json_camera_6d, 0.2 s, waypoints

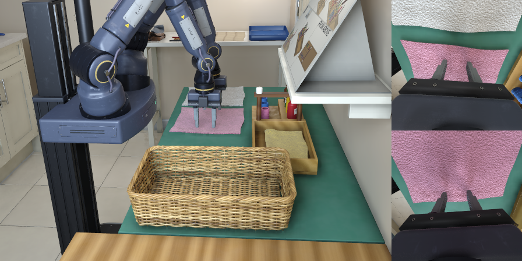R 35 -24 1561, 4 92 38, 99 3 -16, 48. L 64 -94 1727, 3 92 39, 99 3 -16, 48. Base. Camera 611, -4 -92 -39
{"right": {"position": [0.035, -0.024, 1.561], "rotation": [0.156, -0.385, 0.910, 0.987, 0.026, -0.158], "gripper": 0.048}, "left": {"position": [0.064, -0.094, 1.727], "rotation": [0.156, -0.390, 0.907, 0.987, 0.031, -0.156], "gripper": 0.048}, "base": [0.000, 0.000, 0.000]}

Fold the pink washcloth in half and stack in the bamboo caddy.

{"right": {"position": [0.035, -0.014, 1.566], "rotation": [0.156, -0.387, 0.909, 0.987, 0.026, -0.159], "gripper": 0.048}, "left": {"position": [0.065, -0.085, 1.732], "rotation": [0.155, -0.391, 0.907, 0.987, 0.029, -0.156], "gripper": 0.048}, "base": [0.000, 0.000, 0.001]}
